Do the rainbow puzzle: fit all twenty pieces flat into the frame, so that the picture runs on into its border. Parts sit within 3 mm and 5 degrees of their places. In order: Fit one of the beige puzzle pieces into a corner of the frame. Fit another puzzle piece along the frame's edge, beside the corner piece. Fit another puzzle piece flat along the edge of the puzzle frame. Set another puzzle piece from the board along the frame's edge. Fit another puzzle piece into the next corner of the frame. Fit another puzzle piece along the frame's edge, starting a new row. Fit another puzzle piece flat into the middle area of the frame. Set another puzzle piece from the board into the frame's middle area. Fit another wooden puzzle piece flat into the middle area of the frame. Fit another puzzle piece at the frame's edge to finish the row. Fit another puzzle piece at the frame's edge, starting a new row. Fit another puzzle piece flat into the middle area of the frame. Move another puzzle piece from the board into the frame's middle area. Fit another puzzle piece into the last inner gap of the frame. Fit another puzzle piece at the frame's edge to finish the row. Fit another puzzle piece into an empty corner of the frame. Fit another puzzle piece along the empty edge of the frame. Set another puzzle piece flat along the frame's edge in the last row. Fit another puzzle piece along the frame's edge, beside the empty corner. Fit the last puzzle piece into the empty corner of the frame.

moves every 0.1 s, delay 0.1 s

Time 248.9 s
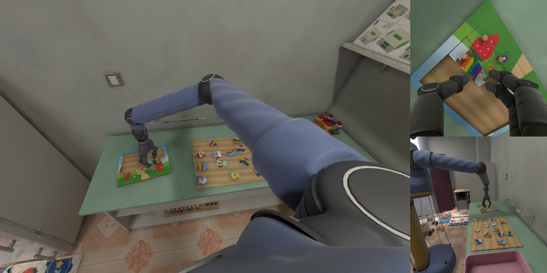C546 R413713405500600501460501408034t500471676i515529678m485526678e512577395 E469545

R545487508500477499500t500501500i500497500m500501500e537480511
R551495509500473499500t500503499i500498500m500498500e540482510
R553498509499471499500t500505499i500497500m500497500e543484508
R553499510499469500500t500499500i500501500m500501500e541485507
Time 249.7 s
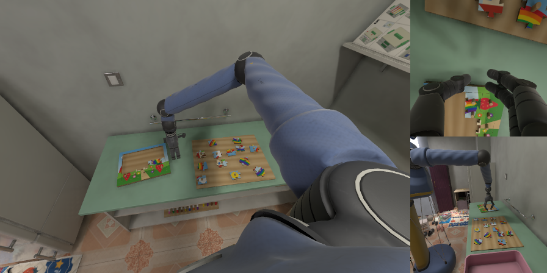C546 R455707414499600501542501409032t500472676i515527678m485526678e549561401 E469545

R553499510500469500500e543493498
R551499510500470499500e543501496
R549500508500472499500e543502494
R542503507500476499500e539507493
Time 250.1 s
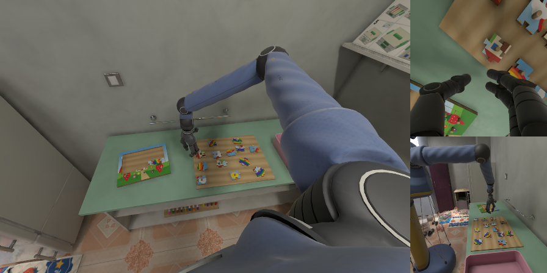C546 R476708418499600500575501434032t500472677i515527678m485527678e564559400 E469545

R532506505500481500500e526511495
R520509502500487499500e513510497
R507506501500493500500e503505499
R501504499500497500500e499504500
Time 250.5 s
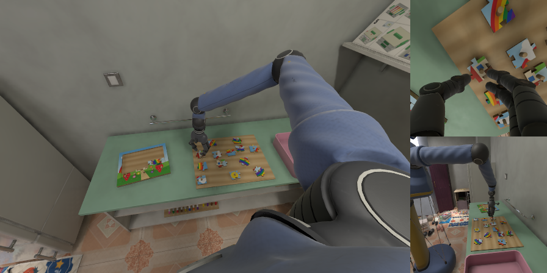C546 R490711421499600500591501459032t500472677i515527678m485527678e576561398 E469545

R499501499
hold
R500498499
hold
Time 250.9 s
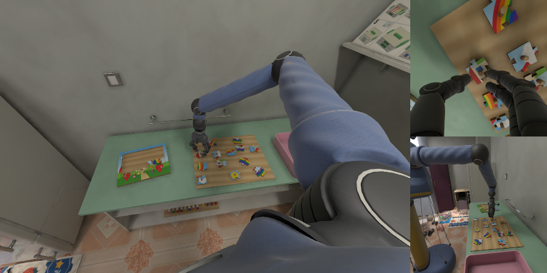C546 R491712421499600500592501462032t500472677i515527678m485527678e576561398 E469545

R500501498t500505500i500494500m500496501
R501505497
R502508497t500505500i500494500m500496500
R501509498t500505500i500494500m500494500
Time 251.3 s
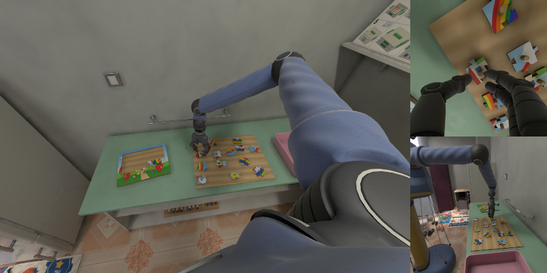C546 R491714420499600500592501462024t500476677i515522678m485524679e576563398 E469545

R500507499t500505500i500494500m500494500
R500503499t500505500i500494500
R500501498t500505500i500494500m500494500
Rt500505500i500494500m500494500
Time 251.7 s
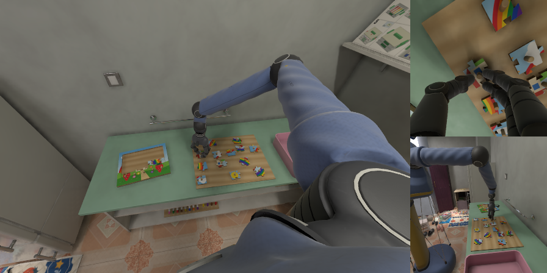C546 R491717420499600500592501462012t500482677i515516679m485518678e576565398 E469545

Rt500505500i500494500m500494500
Rt500501500i500494500m500494500
Ri500499499m500494499
Rt500503499i500497498m500498499
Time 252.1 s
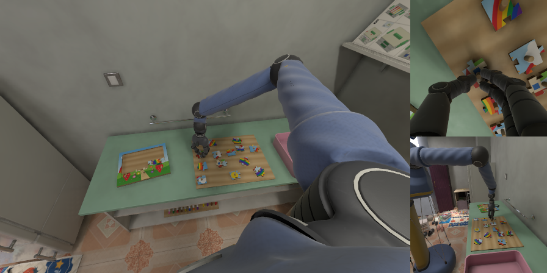C546 R491717420499600500592501462005t500485677i515512679m485512679e576565398 E469545

Rt500508497i500495497m500497498
Rt500511496i500492497m500496498
R500498499t500511496i500490497m500495498
hold
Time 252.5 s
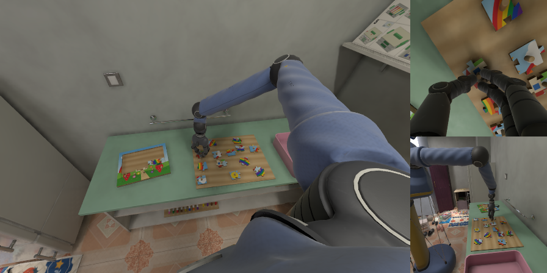C546 R491717420499600500592501462000t500487676i515512678m485507677e576565398 E469545

Ri500489496
R500499499t500508496i500490496
hold
R500494499
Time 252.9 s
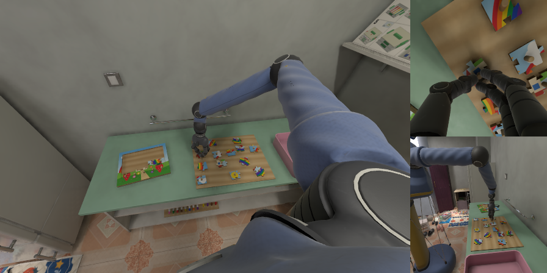C546 R491717420499600500592501462000t500487676i515512679m485504676e576565398 E469545

R499486499
R491479497500503500500
R477476494500508500500t500508497i500489496
R462480491500514500500
